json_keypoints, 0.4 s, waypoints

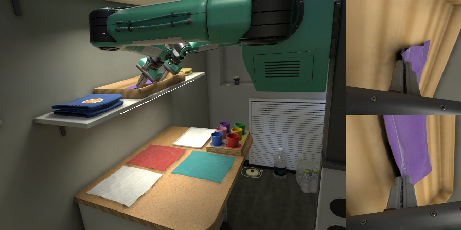R 693 -231 427, 70 4 -72, 72 4 70, 2. L 688 -39 427, 69 4 -72, 72 4 70, 2. Base. Camera -31 801 601, 52 -80 -30, -85 -52 -10
{"right": {"points": [609.4, -235.2, 512.9, 685.0, -230.9, 419.3, 700.7, -230.2, 434.5]}, "left": {"points": [604.2, -43.0, 513.0, 695.4, -38.3, 434.4, 679.7, -39.2, 419.2]}, "base": [0.0, 0.0, 0.000]}

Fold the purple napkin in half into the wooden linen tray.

{"right": {"points": [599.6, -235.0, 521.2, 668.9, -231.5, 422.8, 684.2, -230.8, 435.6]}, "left": {"points": [594.3, -43.5, 520.5, 678.9, -39.0, 434.8, 663.5, -39.8, 422.0]}, "base": [0.0, -0.2, 0.000]}
